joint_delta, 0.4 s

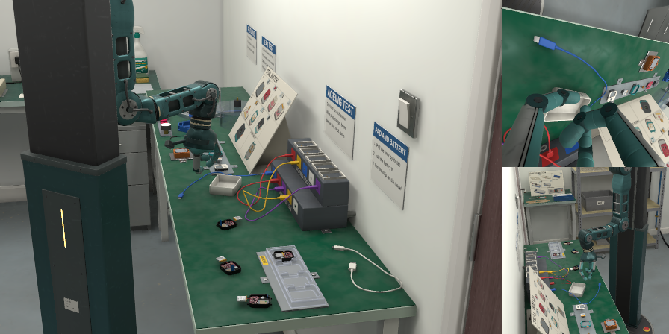R joints 24 -8 104 -3 -109 -41, 353 -64 87, 44 22 -87, 85 19 48, 22, tips 0 -18 147, -18 -11 98, -16 9 153. Torso joints 836. Base. Camera -1230 -1051 775, 83 43 -35, 46 -89 1

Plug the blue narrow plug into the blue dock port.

R483504492442518330499t500499499i500500501m500499500
